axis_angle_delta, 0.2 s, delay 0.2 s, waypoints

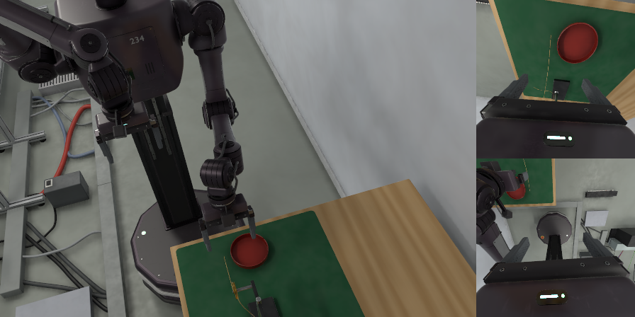R 372 -52 1198, 0 0 -100, 0 -100 0, 110. L 536 110 943, 30 -4 -95, 3 100 -3, 110. Camera 1198 20 1985, -66 14 -74, 31 94 -10

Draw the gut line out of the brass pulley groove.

right position: 0.0 0.0 0.0
left position: -1.5 0.0 -0.6; rotation: 0.37 0.83 -0.42 5.6
